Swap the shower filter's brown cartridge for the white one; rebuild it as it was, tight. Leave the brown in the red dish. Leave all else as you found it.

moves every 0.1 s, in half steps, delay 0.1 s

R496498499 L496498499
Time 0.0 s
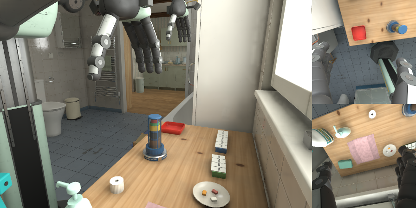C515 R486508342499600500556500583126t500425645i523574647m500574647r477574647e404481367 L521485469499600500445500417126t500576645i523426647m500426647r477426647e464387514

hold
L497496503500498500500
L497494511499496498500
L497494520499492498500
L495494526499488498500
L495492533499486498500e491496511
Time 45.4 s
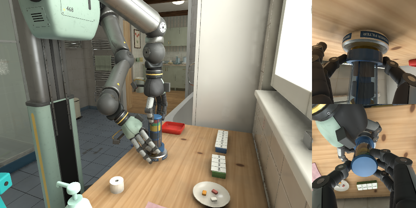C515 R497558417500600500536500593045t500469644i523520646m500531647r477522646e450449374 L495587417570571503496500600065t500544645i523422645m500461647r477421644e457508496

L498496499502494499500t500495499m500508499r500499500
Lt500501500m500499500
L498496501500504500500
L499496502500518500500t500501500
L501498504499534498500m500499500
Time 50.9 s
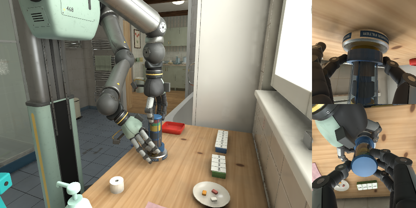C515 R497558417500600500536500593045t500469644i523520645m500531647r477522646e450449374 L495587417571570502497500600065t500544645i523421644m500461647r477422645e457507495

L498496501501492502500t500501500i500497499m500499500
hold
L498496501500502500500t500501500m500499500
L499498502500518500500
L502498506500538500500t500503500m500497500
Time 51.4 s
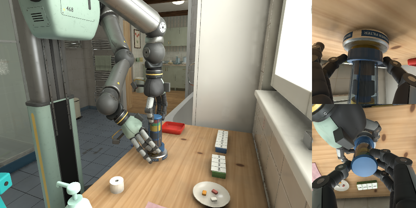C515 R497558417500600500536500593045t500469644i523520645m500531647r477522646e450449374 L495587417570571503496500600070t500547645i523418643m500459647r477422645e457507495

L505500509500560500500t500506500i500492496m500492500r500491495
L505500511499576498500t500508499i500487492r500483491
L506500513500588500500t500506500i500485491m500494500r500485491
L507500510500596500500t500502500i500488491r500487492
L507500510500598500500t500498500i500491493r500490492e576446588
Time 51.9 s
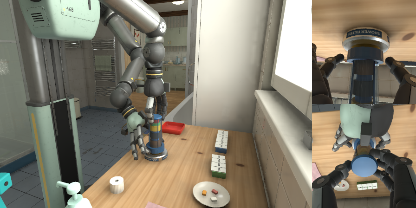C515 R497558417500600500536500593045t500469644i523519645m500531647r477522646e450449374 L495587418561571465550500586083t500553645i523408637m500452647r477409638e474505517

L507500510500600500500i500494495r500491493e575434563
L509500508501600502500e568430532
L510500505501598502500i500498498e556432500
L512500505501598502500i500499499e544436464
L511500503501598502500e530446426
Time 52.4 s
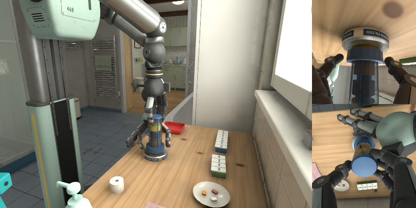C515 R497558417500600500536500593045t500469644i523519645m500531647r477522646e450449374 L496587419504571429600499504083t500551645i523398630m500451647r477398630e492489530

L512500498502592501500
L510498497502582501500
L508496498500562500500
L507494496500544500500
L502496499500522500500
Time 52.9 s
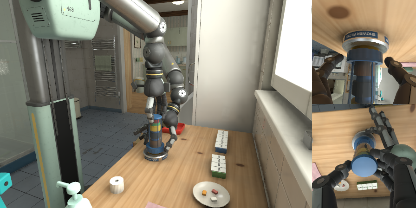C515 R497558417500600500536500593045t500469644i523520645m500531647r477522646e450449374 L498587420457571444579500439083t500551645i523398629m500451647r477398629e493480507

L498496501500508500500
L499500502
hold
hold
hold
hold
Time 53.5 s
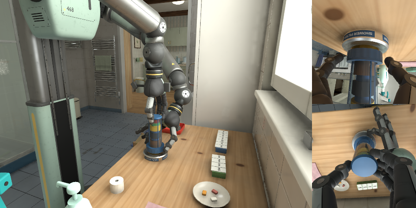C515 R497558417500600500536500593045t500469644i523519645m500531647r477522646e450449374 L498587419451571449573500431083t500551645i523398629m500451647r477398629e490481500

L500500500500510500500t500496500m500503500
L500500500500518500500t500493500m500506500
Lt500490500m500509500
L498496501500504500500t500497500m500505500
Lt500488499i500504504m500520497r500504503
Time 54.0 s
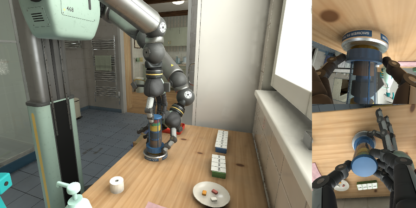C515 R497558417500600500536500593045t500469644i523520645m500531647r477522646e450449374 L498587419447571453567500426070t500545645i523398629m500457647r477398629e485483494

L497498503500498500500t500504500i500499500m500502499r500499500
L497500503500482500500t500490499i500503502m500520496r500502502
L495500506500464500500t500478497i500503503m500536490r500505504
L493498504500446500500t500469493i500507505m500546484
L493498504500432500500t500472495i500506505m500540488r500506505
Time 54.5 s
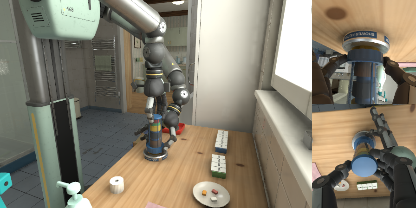C515 R497558417500600500536500593045t500469644i523519645m500531647r477522646e450449374 L497587419456571444579500439064t500544645i523402634m500462646r477401633e491481503

L492496502499420498500i500506505r500506505
L491496498499410498500t500476496i500507504m500534491r500507505
L491496497498402501500t500480497i500505503m500530493
L491496497498400501500t500482497m500528494
L491496492499402498500t500483498m500526495r500505503
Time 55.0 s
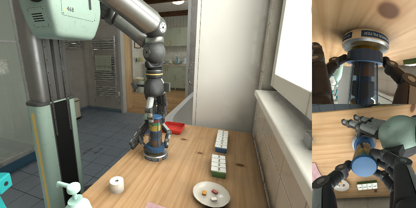C515 R497558417500600500536500593045t500469644i523519645m500531647r477522646e450449374 L496587419504571430600501507064t500543645i523413641m500461646r477410639e491490531

L491496492499400498500t500484498r500505503
L493496490499400498500m500526495r500505503
L495496489499400498500r500504502
L495496489501404498500
L497498489501410498500e431506368
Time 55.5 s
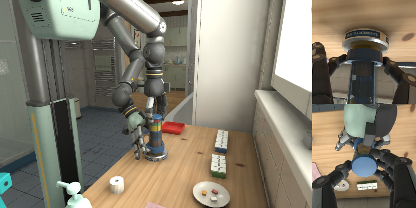C515 R497558417500600500536500593045t500469644i523519645m500531647r477522646e450449374 L495587418562571467547501588065t500543645i523416643m500461646r477417643e472508521

L495496491501426498500t500483498i500495497m500527495r500502501
L496496495501446498500
L497496497500470500500
hold
hold
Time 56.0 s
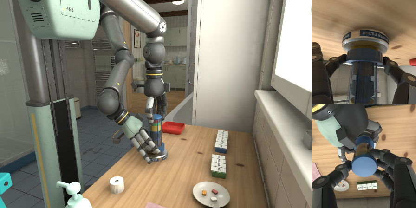C515 R497558417500600500536500593045t500469644i523519645m500531647r477522646e450449374 L495587417570571502496501600065t500543645i523412641m500461647r477419644e457508496

L498496501502498499500t500485498m500525495r500501500
L498496499502494499500t500493500m500511499
Lt500501500m500501500r500499500
L498496499502504499500m500499500r500499500
L499496502502518499500t500501500
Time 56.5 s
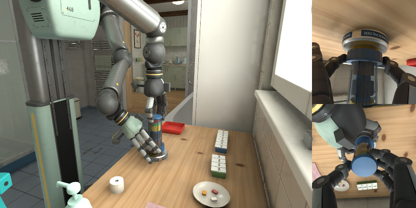C515 R497558417500600500536500593045t500469644i523519645m500531647r477522646e450449374 L495587417570571505493500600067t500544645i523411640m500459647r477419644e455508494

L501498504500536500500t500501500
L504500507499558498500t500501500m500499500
L505500509499578498500t500505500i500498498m500493500r500496498e580492606
L505500511500590500500t500508500i500494495m500491500r500489493
L507500510500596500500i500491493m500493500r500488492
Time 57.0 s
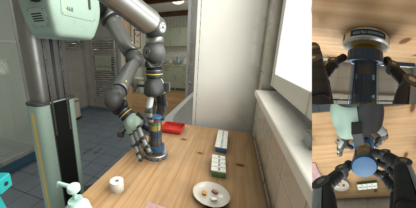C515 R497558417500600500536500593045t500469644i523519645m500531647r477522646e450449374 L495586418565570471541500591074t500548645i523412640m500456647r477417643e468508511

L507500508500598500500t500503500i500491493r500489492
L507500508500600500500r500488491
L507502508501600502500t500498500i500489491r500490493e569430536
L509502508502600501500i500489491e565426499
L510502505502598501500r500497497e550434464
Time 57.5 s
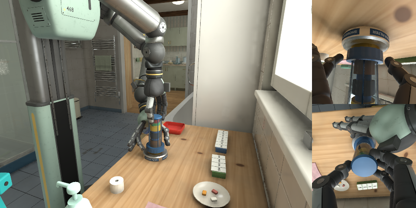C515 R497558417500600500536500593045t500469644i523519645m500531647r477522646e450449374 L496587419518570431597499524083t500552645i523405635m500451647r477399631e487495532

L511502503502598501500i500496496e535442429
L509500502501594502500i500498498r500497498
L508498500501584502500r500498498
L508496498502564501500r500496496
L505494496502546499500i500496496r500498498
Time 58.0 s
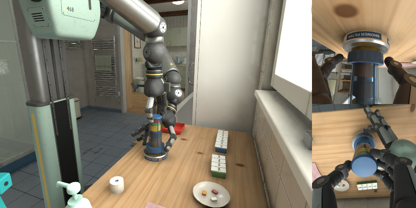C515 R497558417500600500536500593045t500469644i523519645m500531647r477522646e450449374 L497587419460570441583500444083t500551645i523400632m500451647r477399630e494481513

L502496499500526500500r500499499
hold
Li500498498
hold
hold
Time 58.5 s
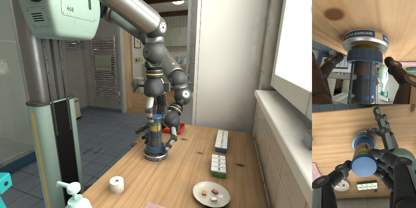C515 R497558417500600500536500593045t500469644i523519645m500531647r477522646e450449374 L498587420451570448573500432083t500551645i523400632m500451647r477398629e490481500

hold
hold
L498498501
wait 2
L498500501500510500500t500497500m500502500
L500500500500518500500t500493500m500506500
L499498498499514498500t500490500m500509500
L498496499t500498500m500504500
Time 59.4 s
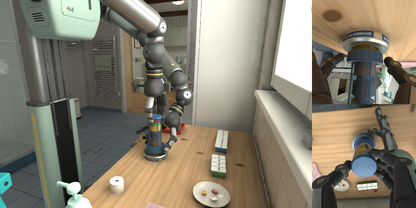C515 R497558417500600500536500593045t500469644i523519645m500531647r477522646e450449374 L498587419448570452568500427079t500549645i523401632m500452647r477398629e486483495

Lt500488499i500499499m500519498r500504503
L497498505500496500500t500477496i500502501m500535491r500506505
L497500505501482502500t500467492i500505504m500547483r500506505
L495500506501466502500i500505504m500544485r500506505
L493500506500446500500i500504503m500543486r500506505
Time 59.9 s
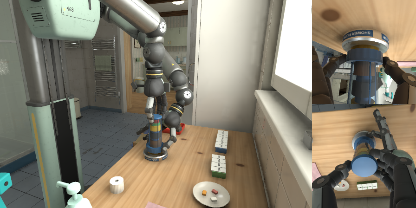C515 R497558417500600500536500593045t500469644i523519645m500531647r477522646e450449374 L498587419450570450570500429064t500543645i523405636m500461646r477402633e488482498

L491498505500434500500t500474495i500503502m500536490r500507505
L489498503500420500500t500478496i500503502m500531492r500507504e500542627
L488496502500408500500t500480497m500527494r500507504
L487496500500402500500t500482498i500502501m500525495r500507504
L488496495498402501500t500483498i500502501m500524496r500507504
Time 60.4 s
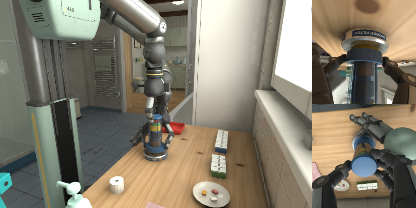C515 R497558417500600500536500593045t500469644i523519645m500531647r477522646e450449374 L497587419492571430599500488065t500543645i523410640m500460646r477412640e492489529

L488494493498400499500t500482498i500502501m500525495r500507504
L489494491498398499500t500481497i500503502m500526494r500507503e429566465
L491496490498396501500t500480497i500504502m500528494e426558426
L490496488498398501500e425544395
L490496488499402498500i500502501e427528374
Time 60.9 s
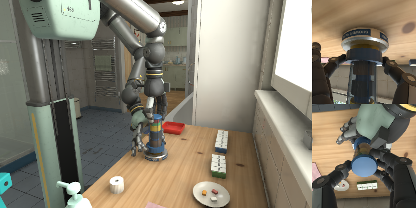C515 R497558417500600500536500593045t500469644i523519645m500531647r477522646e450449374 L496587419546571446576500565065t500542645i523413641m500460647r477421644e475506527

L492496488499410498500t500481497i500503501e429508367
L493498490499426498500e434496384
L493498492500444500500
R494506502 L494498495500468500500i500503501m500527494
R494498502
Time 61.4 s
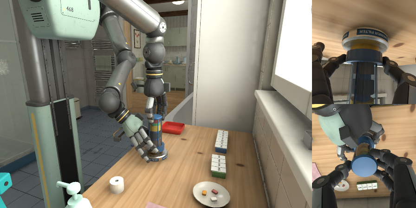C515 R497558417500600500536500593045t500469644i523519645m500531647r477522646e450449374 L495586417570571496506500600065t500542645i523419644m500460647r477422645e458509498

R494492502
R494484502 Lt500480497i500502501m500530493
R497476503 L496490501t500474495m500538489
R499472502 L496484501t500466491i500501500m500548482
R499480502t500530489 L499488502t500465490m500549481
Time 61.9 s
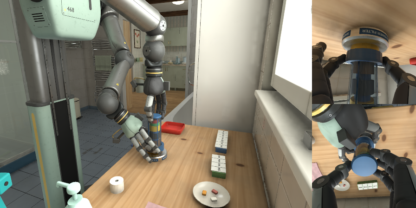C515 R496556417500600500536500593045t500469644i523520646m500531647r477522647e450448373 L495586417570571502497500600065t500542645i523422645m500460647r477422645e457508496

Rt500524493i500489497m500482496r500486496
R499498502t500521494i500490497m500483496r500487496 L501498502m500549481
hold
L499498502
hold
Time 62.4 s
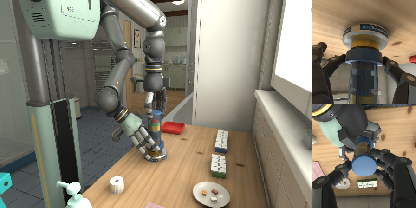C515 R496554417499600500536500593045t500468644i523520646m500531647r477523647e450447373 L495584417571571502497500600064t500542645i523422645m500460646r477422645e457508496

hold
R499498504 L499498504
hold
R499498504
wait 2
L499496502t500477495m500534491
L499494502t500494499m500509499
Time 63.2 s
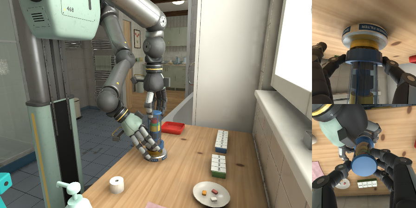C515 R496554417499600500536500593045t500468644i523520646m500531647r477522647e450447373 L495584417571571502497500600064t500542645i523422645m500460646r477422645e457508496

Lt500501500m500500501
R499496502 L497498503m500499500
R499480502e499484498 L488500502500502500500t500501500
R497460503e501472498 L479502500499508498500m500500499
R499442502t500524493 L476502503499514498500t500503501i500497499m500498500r500497499
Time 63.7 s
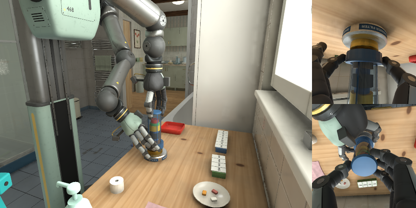C515 R496553417499600500536500593045t500468644i523520646m500531647r477522647e450445373 L494584417571571502498500600069t500544645i523422645m500457647r477422645e458508497

R499428502t500523493 L477502507499518498500t500503501
R499420502t500524493i500489496e496448493 L486502508499522498500t500506500i500488494m500495500r500487493
R499420502t500527491i500488495m500481495r500485495e498434499 L494502508499524496500t500506500i500486492m500495500r500484491
R499420502t500530489i500486495m500479495r500483495e497428503 L498502509499524496500i500486492r500484490
R504424505t500531488i500486495m500478494r500483494e496426507 L498500509499524496500i500488492m500497500r500487491
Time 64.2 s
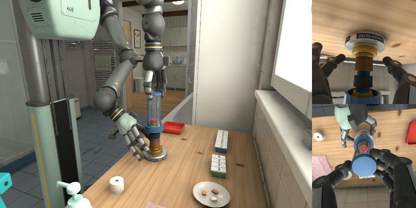C515 R496536417500600500536500593045t500468644i523520646m500531647r477523647e449432371 L490585417571570490513500599075t500548645i523416642m500455647r477416642e462509503

R524436512e510448526 L500500508499524498500i500490492r500491493
R552450520e523468543 L501502510499524498500t500499499i500493494
R576480530 L503502510499522496500i500495496
R591508533 L503502510499522496500r500499499
R592532535 L502502508499524498500r500499499
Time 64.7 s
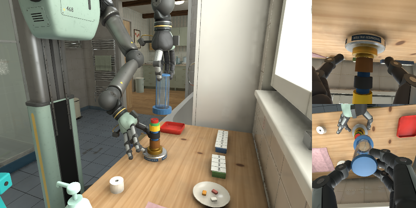C515 R507520421499600500536500593045t500469644i523519646m500531647r477522647e453421379 L490586419569567473537500593082t500551645i523399630m500451647r477398630e469507511

R584550531 L502502508499524498500
R568568526 L504500505497524497500
R551582518 L507500502497524497500r500498498
R533596511 L508502500499524498500
R519600507 L511502497499524498500
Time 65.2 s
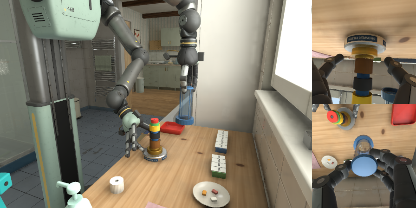C515 R528535428499600500536500593045t500469644i523519646m500531647r477522647e464434403 L491586420563565457557500582082t500551645i523398629m500451647r477399630e475505519

R507600502 L513502494498522499500
R500594500 L511502495498520499500
R496572499 L507500494499516498500
R496550499 L505500494499512498500
R496534499
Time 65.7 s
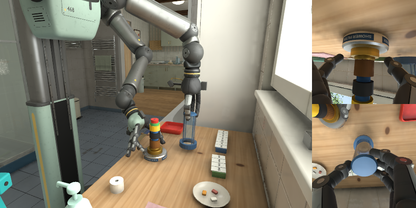C515 R531561429499600500536500593045t500469644i523519646m500531647r477522647e465455418 L494587419554563445572500570082t500551645i523398629m500451647r477399631e479502524

R496524499 L500498500
R494512500
R494502500
hold
hold
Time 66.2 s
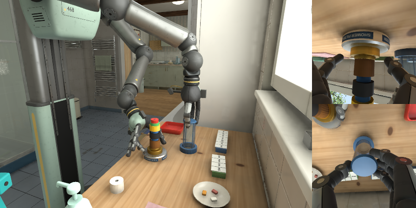C515 R531567429500600500536500593045t500469644i523519646m500531647r477522646e463461423 L495587418553563443573500568082t500551645i523398629m500451647r477399631e480502524

hold
hold
L498500499
L497500497
hold
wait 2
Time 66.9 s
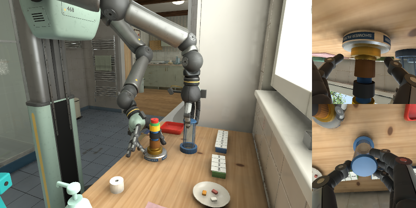C515 R532567429500600500536500593045t500469644i523519646m500531647r477522646e463461423 L495587418553563443573500568082t500551645i523398629m500451647r477399631e479502524

R494500500t500516496i500493498m500489498r500491498 L499500502t500497500m500504500r500498498
R494502500t500500501i500499500m500499500r500499500 L497504505t500493500m500507500
Rt500499500i500501500m500501500r500501500 L497508503t500490500m500510500
L498508501t500490500m500511500r500498498
Rt500501499i500501500m500501500r500501500 Lt500492500m500512500
Rt500500499i500502500m500502500r500501500 Lt500493500m500505500
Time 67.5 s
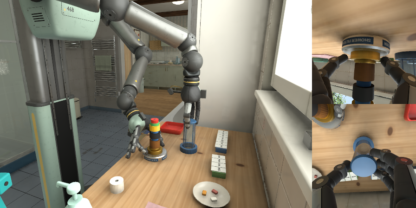C515 R531567429500600500536500593049t500466645i523521646m500533647r477524647e463461424 L494589418553563443573500568063t500542645i523398629m500462647r477400631e479503524

Rt500496500i500506500m500505500r500505500 Lt500496500m500505500
R493494498500502500500t500492500i500515500m500508499r500514499 Lt500495500m500509499r500498498
R493470498500508500500t500487500i500523500m500510499r500519499 Lt500483497i500503502m500528492r500501500
R491442498500516500500t500491501i500516501m500507500r500514500 Lt500471492i500506505m500543482r500503503
R482424495500530500500t500496500i500508500m500503500r500507500 L498502501t500468490i500507505m500546479r500506504
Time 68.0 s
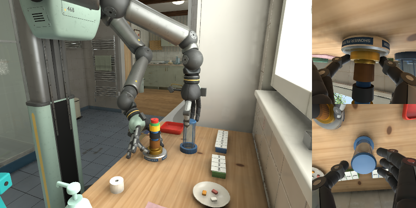C515 R532563429499600500540500592065t500458644i523537646m500541646r477538646e464459421 L494589418553563443573500568054t500538645i523399631m500467647r477402633e479503523

R468422491500548500500m500499500e499440413 L498506501t500466489i500506505m500547478r500506504
R447446483500572500500t500502500e484464398 Li500506505r500506504
R425478479500590500500t500502500e470496392 Li500507504r500507504
R415496475502598499500e463518396 Lt500468490i500507505m500547479r500507504
R417498473502598499500e459524410 Li500506504r500507504
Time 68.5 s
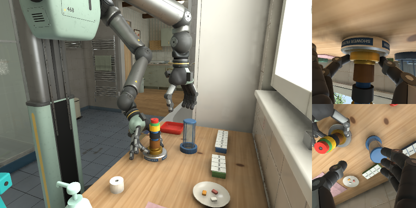C515 R519550425500600499586500551067t500456645i523541646m500541646r477541646e461448395 L495589418553563443573500568052t500537644i523409638m500467646r477411639e479503523

R417500473501598502500e461510426 Li500507504m500546479r500507504
R420500478501592502500e463508438 Li500505503r500507504
R432498481501580502500e463510446
R447500484502562501500 Li500503501r500504502
R471500492500536500500
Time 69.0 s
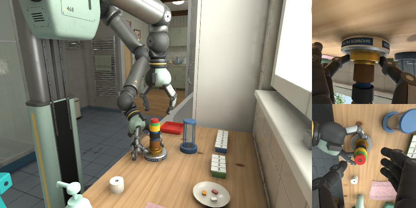C515 R499550419500600500596500472067t500457645i523541646m500541646r477541646e450452374 L495589418553563443573500568052t500537644i523416643m500467646r477420644e478503523

hold
Li500504501r500501500
hold
hold
hold
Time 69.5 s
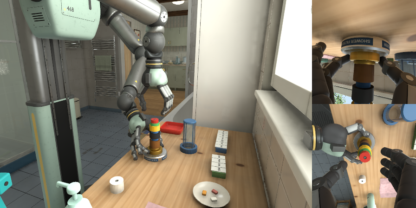C515 R497550418500600500593500463067t500457645i523541646m500541646r477541646e447453371 L495589418553563443573500568052t500537644i523422644m500467646r477422645e478503523

R498498499
R499500498
R499500498
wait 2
R498518499t500504500i500496500m500496500r500496500
R497536497t500507500i500493500m500493500r500493500
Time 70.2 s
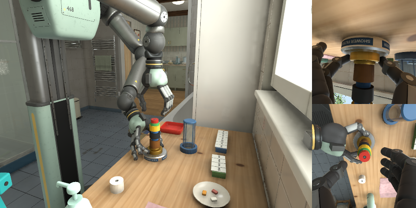C515 R497550418500600500593500463067t500457645i523541646m500541646r477541646e447453371 L495589418553563443573500568052t500537644i523422644m500467646r477422645e478503523

R497540497t500510500i500490500m500490500r500490500
R499532498502500499500t500512500i500488500m500489500r500489500
R498518501t500512500i500488500m500488500r500488500
Rt500512500i500489500m500488500r500488500
Rt500512500i500489500m500488500r500488500
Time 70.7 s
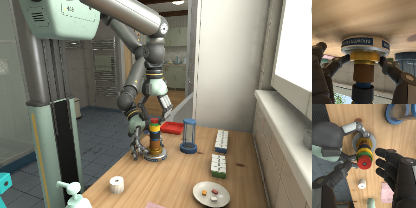C515 R497558417500600500593500463047t500467645i523530646m500531646r477531646e447458372 L495589418553563443573500568052t500537644i523422644m500467646r477422645e478503523

Rt500506500i500497500m500497500r500496500
Rt500508497i500497499m500496499r500497499
Rt500518492i500492497m500490496r500493497
Rt500530484i500485494m500483493r500485494
Rt500530483i500485494m500481493r500485494
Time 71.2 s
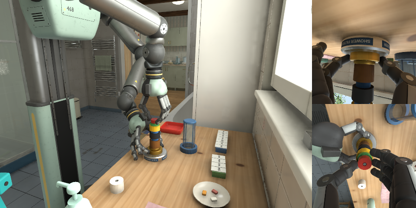C515 R496559417500600500593500463025t500480644i523519645m500522647r477519646e447458372 L495589418553563443573500568052t500537644i523422644m500467646r477422645e478503523

Rt500530483i500486495m500476491r500486495
Rt500527486i500492498m500471490
Rm500468488r500495499
Rt500524487m500467488r500499501
Rt500519491i500500501m500468489r500500501
